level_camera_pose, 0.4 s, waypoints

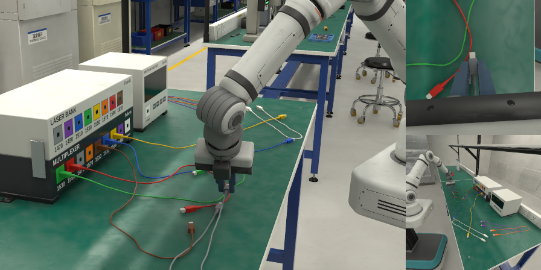R 62 468 1066, 10 87 49, 98 -1 -19, 11. Base. Camera 521, 1 32 95, 100 -3 0
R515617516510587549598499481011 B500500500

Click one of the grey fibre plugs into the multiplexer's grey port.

R491609526480587546592500540000
